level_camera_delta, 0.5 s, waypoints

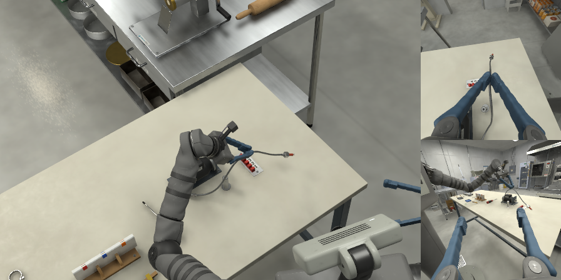R 416 1519 896, -99 7 12, 11 -7 99, 124. L 3 1519 1114, 63 68 36, 33 18 -93, 0. Camera 1726, -6 79 61, 100 8 0

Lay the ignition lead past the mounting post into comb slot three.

R500500500 L459504575507512503501
